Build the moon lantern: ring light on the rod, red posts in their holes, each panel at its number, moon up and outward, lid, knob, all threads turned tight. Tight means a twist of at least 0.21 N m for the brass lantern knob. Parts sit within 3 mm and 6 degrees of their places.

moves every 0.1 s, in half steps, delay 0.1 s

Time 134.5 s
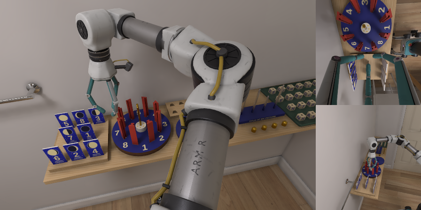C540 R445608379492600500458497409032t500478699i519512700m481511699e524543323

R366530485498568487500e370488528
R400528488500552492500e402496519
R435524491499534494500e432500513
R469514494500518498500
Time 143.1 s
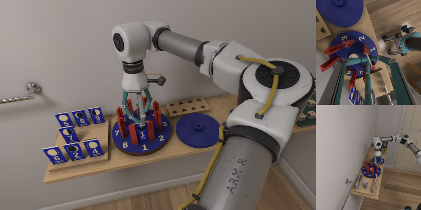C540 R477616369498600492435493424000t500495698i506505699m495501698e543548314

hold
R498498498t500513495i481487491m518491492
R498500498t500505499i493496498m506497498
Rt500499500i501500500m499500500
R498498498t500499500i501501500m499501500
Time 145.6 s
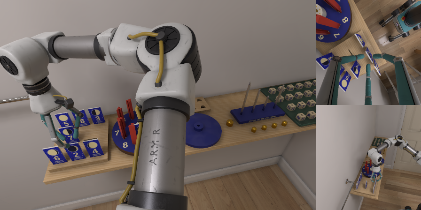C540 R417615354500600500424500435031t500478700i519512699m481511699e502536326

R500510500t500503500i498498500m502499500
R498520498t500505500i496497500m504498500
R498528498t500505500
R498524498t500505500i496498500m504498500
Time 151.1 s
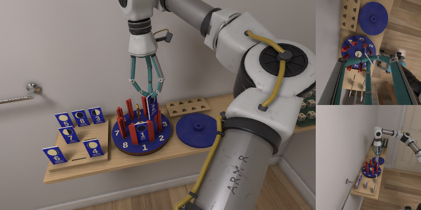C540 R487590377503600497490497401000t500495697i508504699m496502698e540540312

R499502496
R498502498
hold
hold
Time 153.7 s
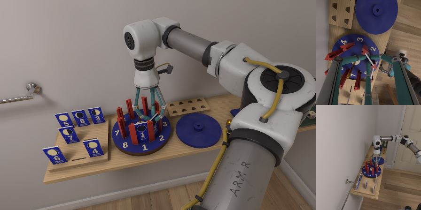C540 R487616377503600497490497401024t500481699i516509699m485509699e544550313

R495452497m499500500
R484428501502504500500i499499500m501500500
R466414507504512501500
R432424521506524501500
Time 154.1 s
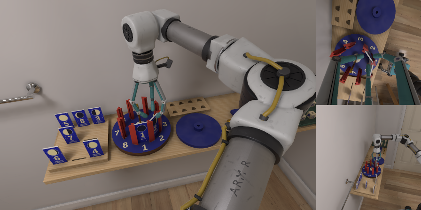C540 R486610377503600497490497401034t500477700i520512700m480511699e543547313

R399452533508536502500e421466537
R374492539508544502500e404478548
R362520545509548504500e403490547
R358534545509550504500
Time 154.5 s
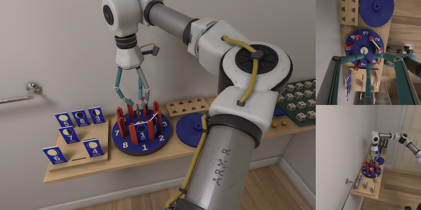C540 R472600382502600500473501404033t500477700i520511700m481512699e532541318

R360540547511550506500
R358542546511550506500
R360540545511550508500
R369536541509546508500
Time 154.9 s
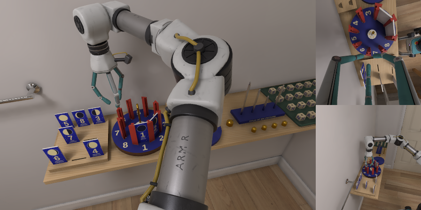C540 R449607391500600505446504416033t500477700i520511700m481512699e513542326

R386534536509540506500
R415530526507530506500
R443526517505520503500
R472516507
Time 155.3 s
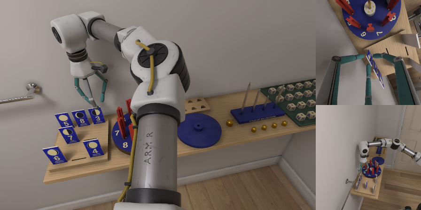C540 R429613398499600509427505432033t500477700i520511700m481512699e496545331

hold
hold
hold
R498508498t500503500i497498500m502498500
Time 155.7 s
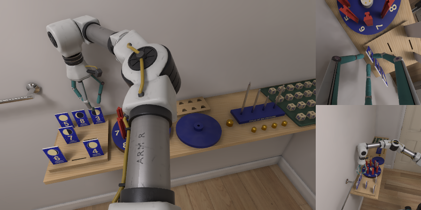C540 R425616400498599510424505435033t500477700i520511700m481512699e493546332

R498520498t500506500i495497500m504497500
R498528498
R500526498t500506500i495497500m504498500
Rt500506500i495497500m504498500
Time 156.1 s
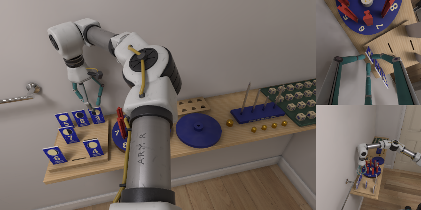C540 R425618400498599510424505435023t500482700i516509700m484509699e493547332

R498504498t500506500i495497500m504498500
Rt500506500i495497500m504498500
R498498498t500506500i495497500m504498500
Rt500506500i495497500m504498500
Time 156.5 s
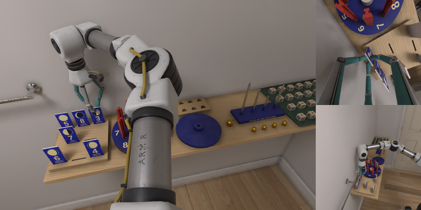C540 R425621400498599510424505435010t500490700i510505700m489507699e494548332

Rt500500499i499500499m504497500
Rt500499499m504497500
R498496498m505497500
R498486498m505498500
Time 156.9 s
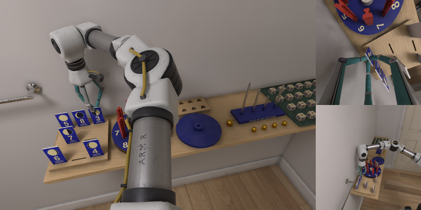C540 R425621400498599510424505435005t500491699i509506700m493503700e494548332

R499474496t500505498i493496497m506497497
R499458496t500512495i483490493m515492492
R499444496t500519492i475485488m523488487
R498422498t500519492i474485487m524487487
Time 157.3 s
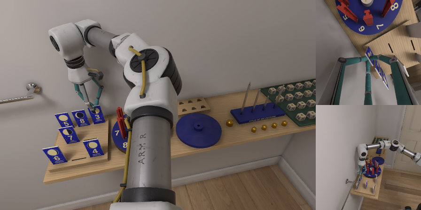C540 R425618400498599510424505435001t500493698i508505699m496501699e493547332

R498404498
R498394498
R499398496t500517493
R499418496
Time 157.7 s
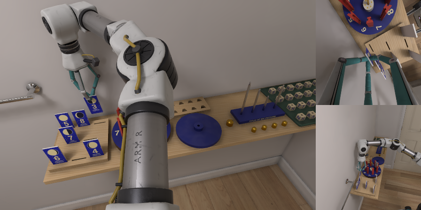C540 R425604400498599510424505435000t500495698i508504699m496501698e491542330

R499440496
R499466496
hold
R498494498
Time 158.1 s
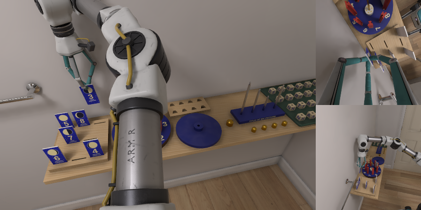C540 R425592400498599510424505435000t500495698i508504699m496501698e488538328

hold
hold
hold
R515496495500488498500
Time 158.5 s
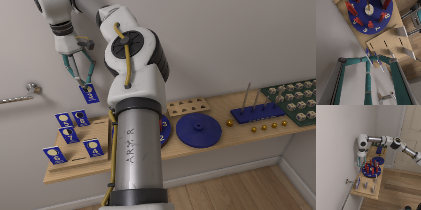C540 R425592400498599510424505435000t500495698i508504699m496501698e487537328

R536494495498474498500
R571490494497452495500e552496496
R599486494495432493500
R630484494494410491500
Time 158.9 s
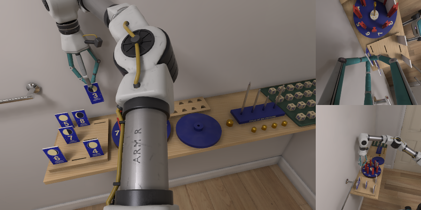C540 R432591399498600509437506423000t500495698i508504699m496501698e492537328

R648482494494394489500
R660482494492386490500
R665480493492384490500
R664478487489384492500
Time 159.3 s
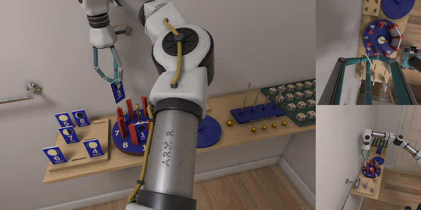C540 R457589399500600505491505400000t500495698i508504699m496501698e508537326

R657480481489386492500
R634486464491398494500
R606496452493416496500
R566512454494444499500
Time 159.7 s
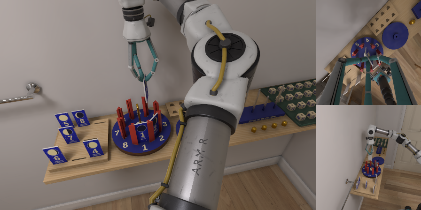C540 R483586395502600500552499414000t500495698i508504699m496501698e523538321

R537526469496468499500
R513526484
hold
hold
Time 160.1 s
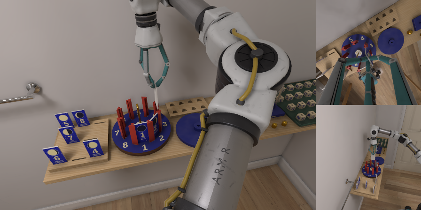C540 R490590390502600498567497426000t500495698i508504699m496501698e533541317

R497498495500500498500
hold
hold
hold
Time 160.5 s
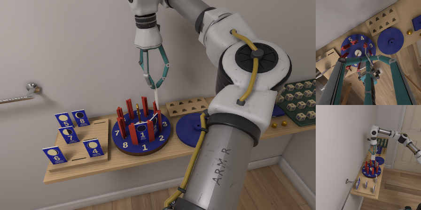C540 R490591390503600498567497426000t500495698i508504699m496501698e533541317

R497498495
R497500495
hold
R498502498
R498504498
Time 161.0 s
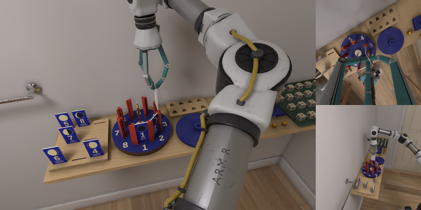C540 R490591390503600498567497426000t500495698i508504699m496501698e533541317

hold
hold
hold
hold
R498512498e502502498
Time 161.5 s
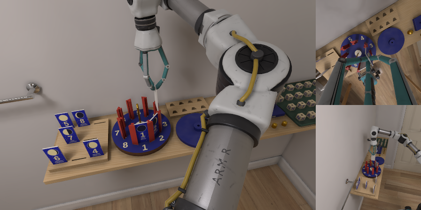C540 R490592390503600498567497426000t500495698i508504699m496501698e533542317

R498530498
R499552496
R499564496
R498572498
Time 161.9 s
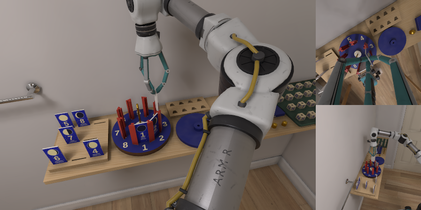C540 R490598390503600498567496426000t500495698i508504699m496501698e535543317

R498572498
R498570498
R499564496
R496548497
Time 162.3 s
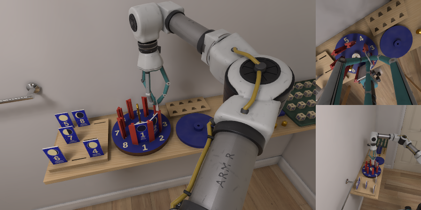C540 R490610390503600498567496426000t500495698i508504699m496501698e537548317

R496532497
R498516498
hold
hold
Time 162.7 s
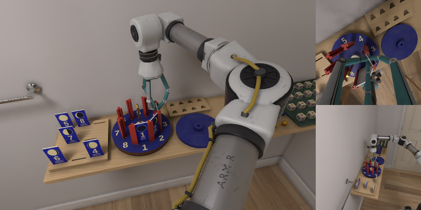C540 R490616390503600498567497426000t500495698i508504699m496501698e538551318

hold
R498498498t500513495i481489491m518491491
R498500498t500504499i493496498m506497498
Rt500499500i501500500m499500500
Rt500499500i501500500m499501500
R498492498t500498500i501501500m499501500
R498484498t500498500i501501500m499501500
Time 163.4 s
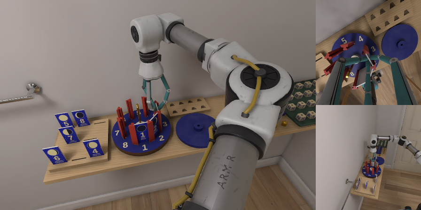C540 R490616390503600498567497426004t500493698i510506700m494502699e539551318

R497466495t500494500i504503500m494504500
R495450493500502500500t500488501i510505500m487508500
R484426489502510500500t500489501i508504500
R469412479502524500500t500493501e480460498
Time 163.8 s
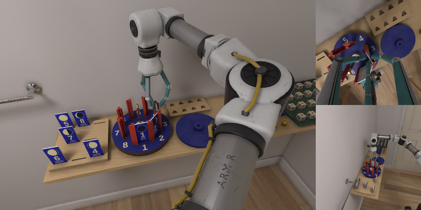C540 R490611390503600498567497426023t500483699i517510700m485508699e538550317

R439424461502548500500i501501500
R410452443502572500500m499501500
R386492430502592500500t500499500
R375518423502602500500
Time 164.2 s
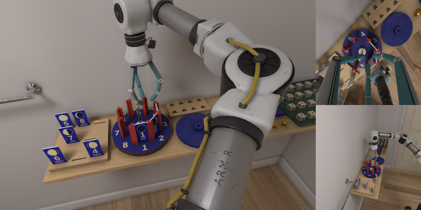C540 R479600383502600499543498410031t500479699i519511700m480511699e535543317

R369534420502608500500
R368540418502610502500e462490517
R366542417502610502500e453488519
R370540418502608502500e445484519
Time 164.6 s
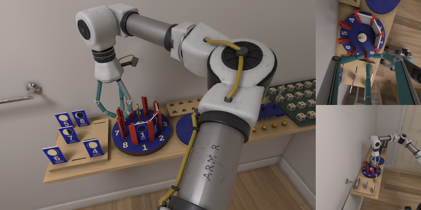C540 R457606371502600500483500401032t500478699i519511700m480511699e530541319

R382538427502600502500e445488519
R399534436502586502500e445488517
R426528454502564502500
R451524468500542502500
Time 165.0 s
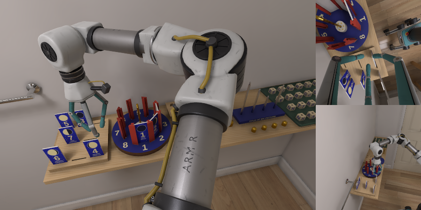C540 R438613360501600500434501425032t500478699i519511700m480511699e520538322

R475516483500522502500
hold
hold
hold
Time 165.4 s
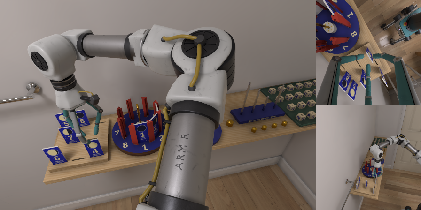C540 R433616357500600500424500435032t500478699i519511700m480511699e516538323

hold
R498510498t500502500i497498500m502499500
R498520498t500504500i495497500m504498500
R498528498t500504500
R498524498t500504500i495497500m504498500
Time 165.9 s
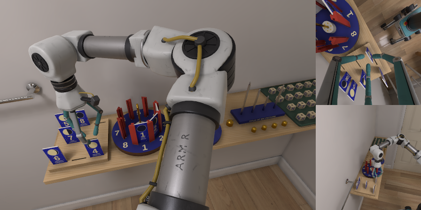C540 R433617357500600500424500435027t500480699i516510700m482510699e516538324

R498514498t500504500i495497500m504498500
Rt500504500i495497500
Rt500504500i495497500m504498500
Rt500504500i495497500m504498500
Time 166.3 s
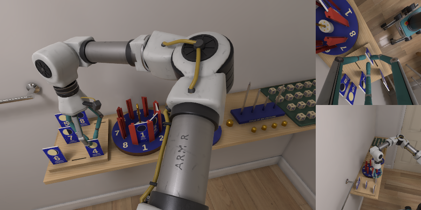C540 R433620357500600500424500435015t500485699i510506700m487507699e516540324

Rt500504500i495497500
Rt500505500i499500499m504498500
Rt500499500i500500499m504498500
Rm504498500
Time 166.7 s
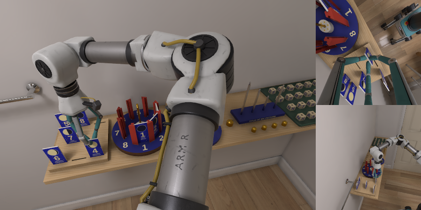C540 R433620357500600500424500435008t500489700i508505700m490506699e516540324

R498488498m505498500
R498474498t500506499i494496498m505497498
R498458498t500514495i484491493m514492493
R499444496t500520492i475486488m522488488
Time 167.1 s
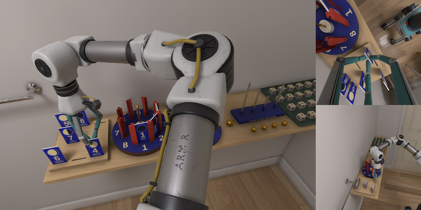C540 R433619357500600500424500435006t500489699i509504700m493503700e516539324

R499424496t500518492i474485486m523489488
R499406496m523489489
R498394498i475485487e491460482
R499398496
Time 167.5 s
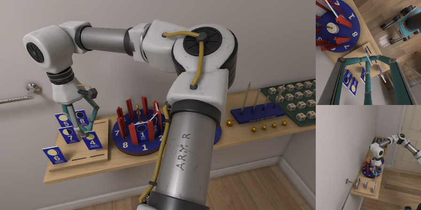C540 R433608357500600500424500435000t500494697i507504699m495501698e516535322

R498418498
R498440498
R500464498
hold
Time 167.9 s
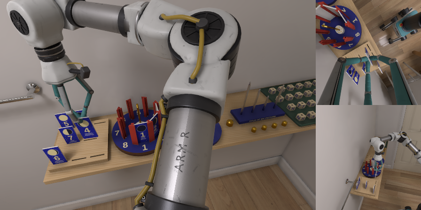C540 R433594357500600500424500435000t500494697i507504699m495501698e514529320

hold
hold
hold
hold
R502484500500494500500
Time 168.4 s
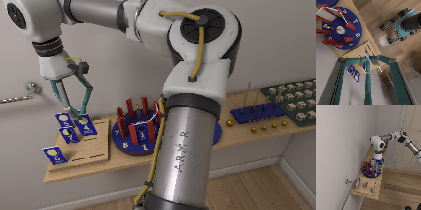C540 R434592357500600500424500435000t500494697i507504699m495501698e514529319

R507472507500486500500
R521470525500462498500
R538478543500436498500
R553488560501414496500
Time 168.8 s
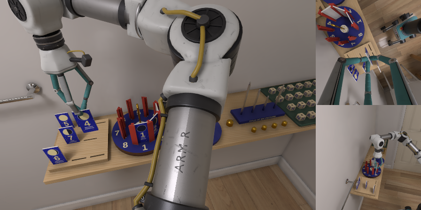C540 R436588359500600500433500426000t500494697i507504699m495501698e514528319

R563492570501400496500e519526508
R565492570503394496500e517524508
R565492572503392496500e513520507
R567492573501392494500
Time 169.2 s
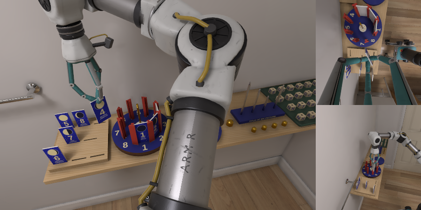C540 R446587371501600501483501401000t500494697i507504699m495501698e517532320

R567492573501392494500
R567494573499392494500
R567492573499390494500
R565492572499390494500
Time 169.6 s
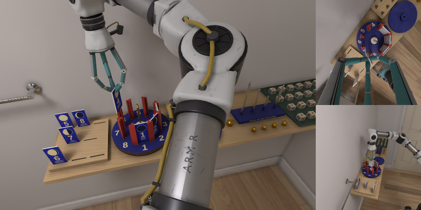C540 R458586384503600502544501410000t500494697i507504699m495501698e518535322

R565492570499390494500
R573492564499392494500
R579494555500394492500
R582500539498402491500
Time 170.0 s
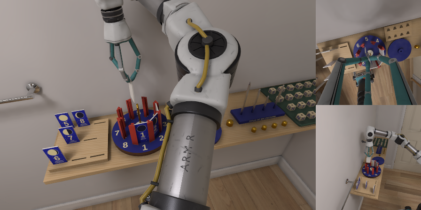C540 R470585396505600503588498453000t500494697i507504699m495501698e517538323

R577506524497416493500e521508496
R557518512499442496500
R532526502500466498500
R513524498
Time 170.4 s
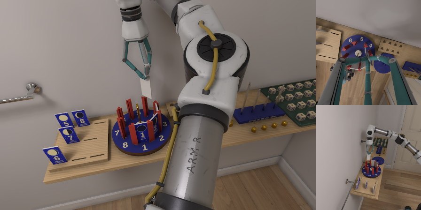C540 R482587401506600504600494496000t500494697i507504699m495501698e520539323

hold
hold
hold
hold
hold
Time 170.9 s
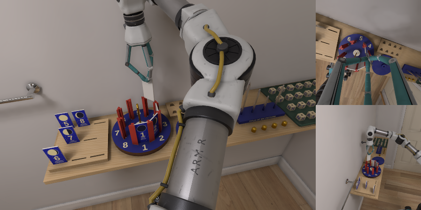C540 R483590401506600505600494500000t500494697i507504699m495501698e523540322

hold
R497498493
hold
R497500495
R499502496
R498504498
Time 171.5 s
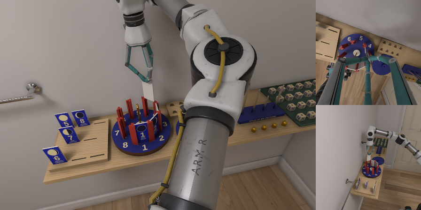C540 R483590401506600505600494500000t500494697i507504699m495501698e523540322

hold
hold
hold
R497514495
R497532495
